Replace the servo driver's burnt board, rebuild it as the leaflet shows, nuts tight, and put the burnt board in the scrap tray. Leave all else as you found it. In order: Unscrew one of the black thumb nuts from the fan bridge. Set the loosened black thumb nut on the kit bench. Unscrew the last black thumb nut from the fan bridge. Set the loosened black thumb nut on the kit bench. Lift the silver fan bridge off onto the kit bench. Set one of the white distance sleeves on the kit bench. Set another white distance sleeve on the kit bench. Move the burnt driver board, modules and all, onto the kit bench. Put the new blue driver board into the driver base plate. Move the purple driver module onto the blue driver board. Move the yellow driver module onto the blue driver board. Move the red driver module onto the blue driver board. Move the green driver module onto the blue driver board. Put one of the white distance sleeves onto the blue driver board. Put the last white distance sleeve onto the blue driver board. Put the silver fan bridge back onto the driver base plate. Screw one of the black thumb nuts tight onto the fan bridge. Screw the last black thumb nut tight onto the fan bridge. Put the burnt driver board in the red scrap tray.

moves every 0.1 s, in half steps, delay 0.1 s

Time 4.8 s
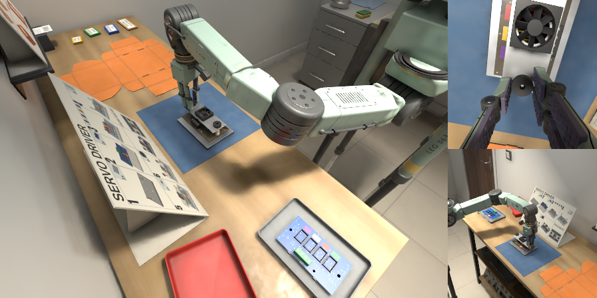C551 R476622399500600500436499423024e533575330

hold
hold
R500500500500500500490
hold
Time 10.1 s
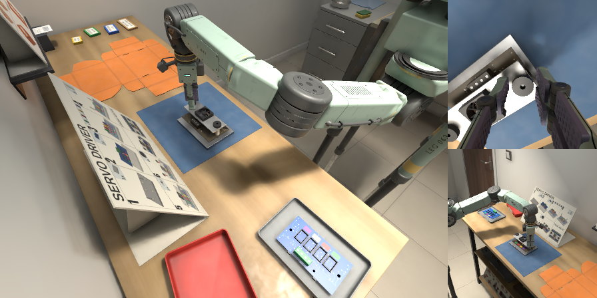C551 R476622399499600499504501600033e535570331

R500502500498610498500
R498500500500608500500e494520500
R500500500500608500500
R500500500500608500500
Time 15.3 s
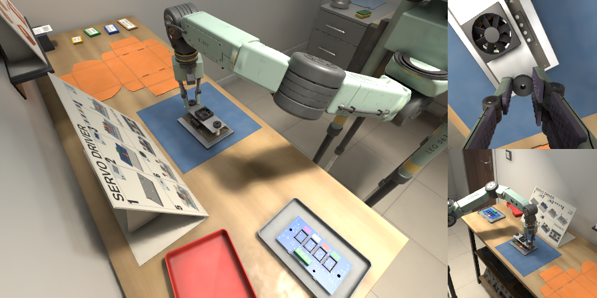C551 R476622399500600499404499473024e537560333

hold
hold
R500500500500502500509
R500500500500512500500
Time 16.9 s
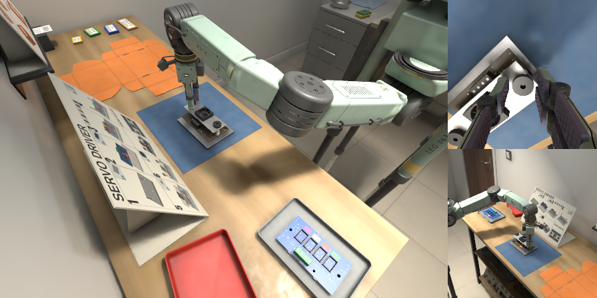C551 R476621399499600500515500599033e535569330

R498500500500608500500e494520500
R500500500498608500500
R500500502498608500500
R500500502500610498500
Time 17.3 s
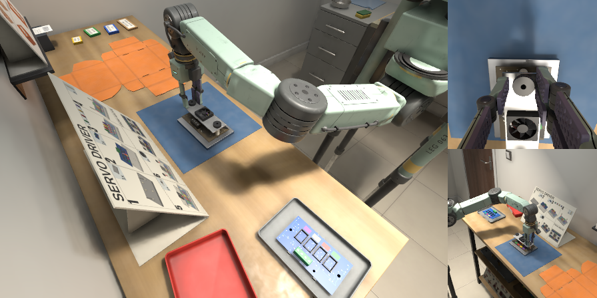C551 R476622399499600499582501557033e534573330

R500500500500610498500
R500500498500608500500
R500500500500610500500
R500500500500610500500
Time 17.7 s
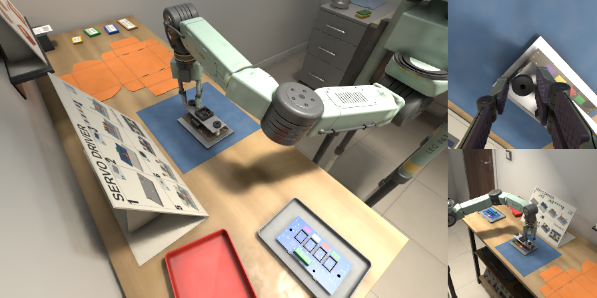C551 R476621399500600500598500478033e533575331

R500500500500610500500
R500500500500608500500
R500500502500608500500
R500500502498610500500e500498502
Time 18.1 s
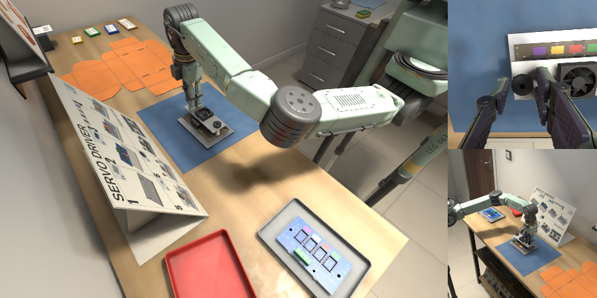C551 R476621399499600500540500408033e533578331

R500500500498608500500e502486502
R502500500500610498500
R500500498500610498500
R500502500500602500500
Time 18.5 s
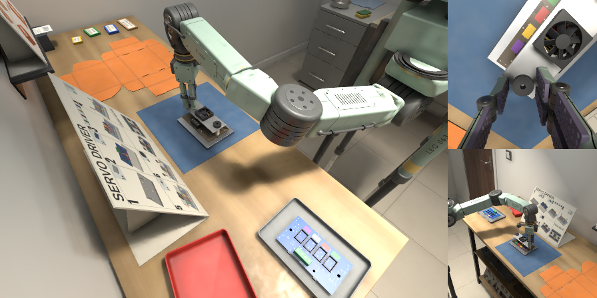C551 R476621399500600500470500405033e533577331

R500500500500564500500
R500498500500522500500
R500500500
hold
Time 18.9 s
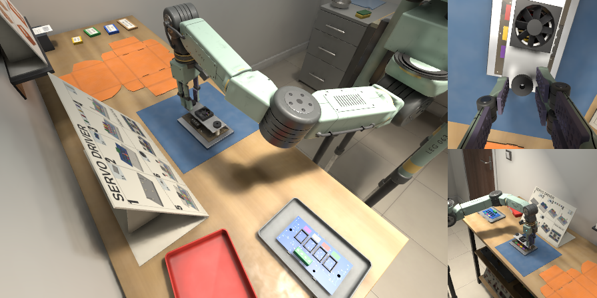C551 R476621399500600500436500423033e533578331

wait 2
R500500500500498500488
R500500500500488500500
R500500500500454500500
R500500500500416500500
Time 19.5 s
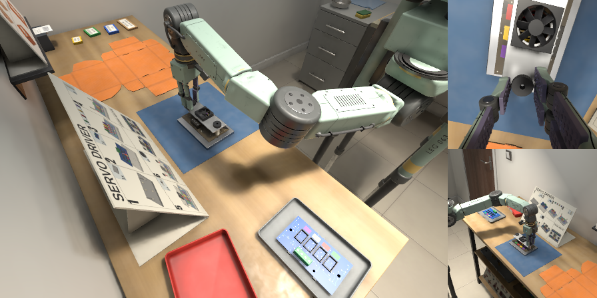C551 R476622399500600500443500418024e533577331

R500500500500398500500
R498500500500392500500
R498500500500388500500
R498500500500392502500
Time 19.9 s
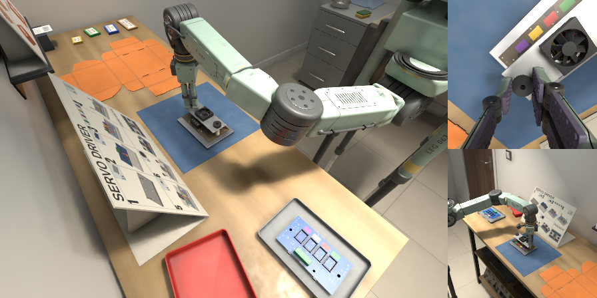C551 R476622399500600500506500400024e533576331

R500498500500390502500
R500498498500390500500
R500498498500390500500
R500500498500390500500
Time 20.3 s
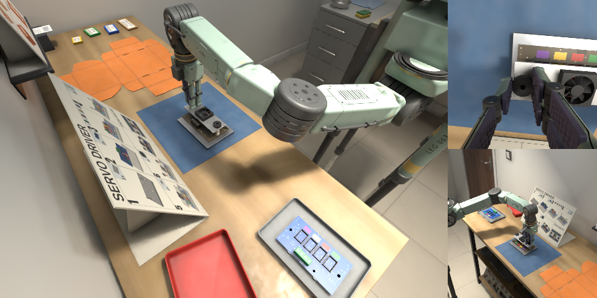C551 R476622399500600500577500436024e534573331

R500500500500390502500
R500498500500390502500
R500498498500392500500
R500498498500390500500
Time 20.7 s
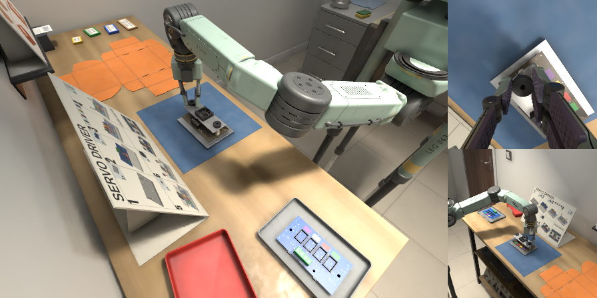C551 R476622399500600500599500513023e535569331

R500498500500392502500
R500498500500390502500
R500498500500390500500
R500498500500390500500
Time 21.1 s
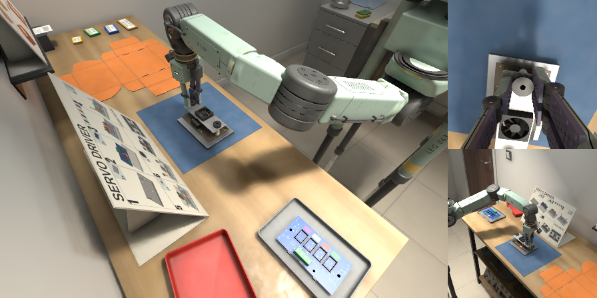C551 R476621399499600500557501582023e536566331

R500498500500390500500
R500498500500390502500e504490500
R500498500500392502500e498508496
R500498500500392500500
